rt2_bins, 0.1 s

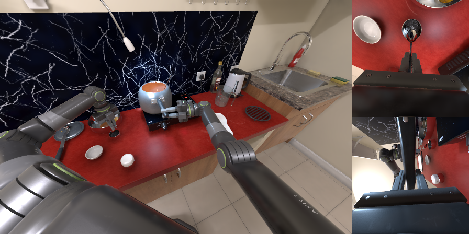R 537 273 1008, -42 90 -12, 2 -13 -99, 26. L 408 533 924, -1 -5 -100, 98 -18 0, 6. Camera 132 37 1417, 67 28 -68, 39 -92 0

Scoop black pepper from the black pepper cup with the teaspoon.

0 128 128 128 128 128 128 203 128 127 127 126 128 128 255
